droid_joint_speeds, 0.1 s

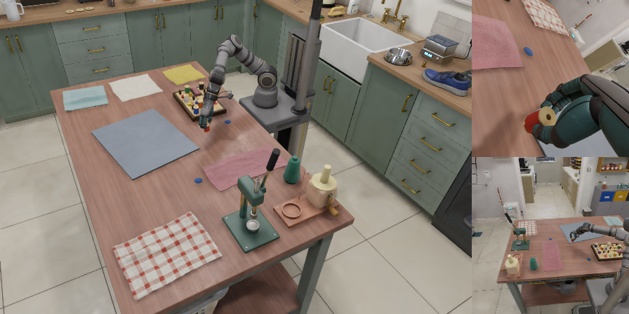R joints 35 47 84 94 -66 49 30, 529 218 115, 1 0 -100, 86 51 1, 21, tips 13 24 104, 20 57 105, 5 57 105. Torso joints 523. Base. Camera 1108 1440 1084, -39 -65 -65, -87 49 4

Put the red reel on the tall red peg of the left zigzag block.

[1.26, 0.05, 0.74, 0.81, 0.14, -0.10, -0.32, 0.93, 0.000, 0.000, 0.000, 0.000, 0.000, 0.000, 0.000, 0.000, 0.000, -0.001, 0.000, 0.000, 0.00]
